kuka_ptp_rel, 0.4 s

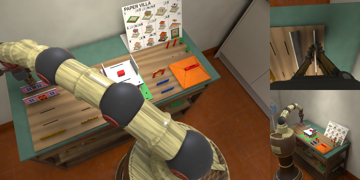R joints -9 70 11 41 0 58 124, 837 129 78, 0 0 -100, 91 -42 0, 3. Torso joints 329. Base. Camera 120 173 984, 27 -39 -88, -76 -65 6

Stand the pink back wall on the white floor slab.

PTP_REL {A1 1.07, A2 -7.55, A3 2.06, A4 5.91, A5 -0.09, A6 -0.51, A7 -4.80}
GRIP(0.0)
